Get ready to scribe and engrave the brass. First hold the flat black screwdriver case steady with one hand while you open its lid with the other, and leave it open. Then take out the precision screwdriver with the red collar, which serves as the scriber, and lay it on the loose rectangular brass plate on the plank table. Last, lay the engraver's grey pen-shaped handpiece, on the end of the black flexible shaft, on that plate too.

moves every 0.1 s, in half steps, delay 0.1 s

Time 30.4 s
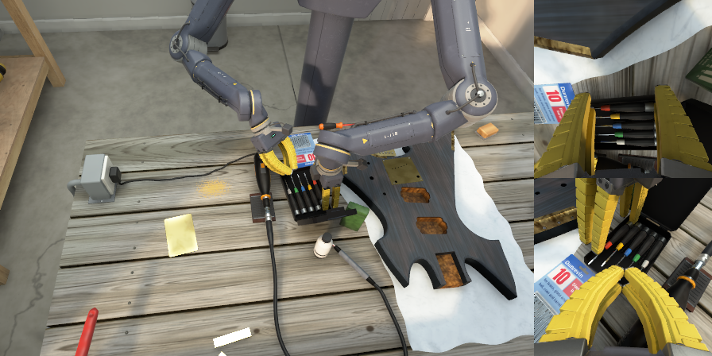C556 R528717403555567450433500426000e442682500 L554721390508599511523509403093e630644406

L497486503
L497486503500502500500
L496488501500504500500
L494492500500504500500
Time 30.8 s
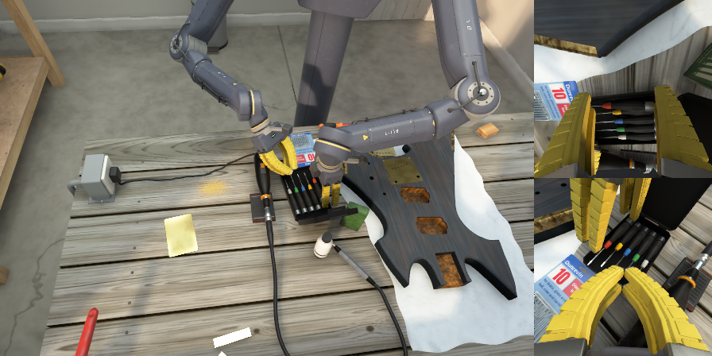C556 R528717403555567450433500426000e442682500 L553718390508599510521508403094e630642405

L492496499500506500500
L489498499500508500500
L486500499500510500500
L486500499500510500500
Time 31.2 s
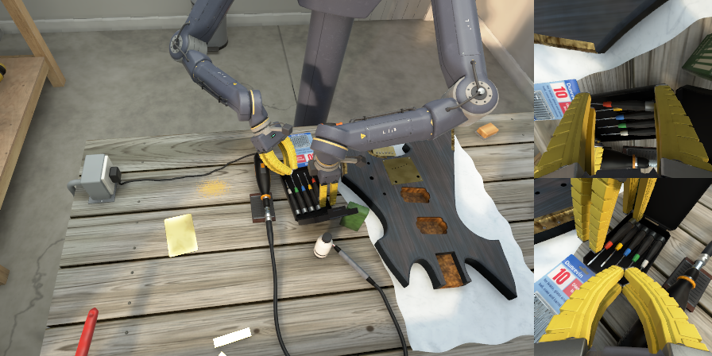C556 R528717403555567450433500426000e442682500 L551717390509599510516508402094e628642404

L486502499500510500500
L487502498500508500500
L489502499501506502500
L492504499500506500500
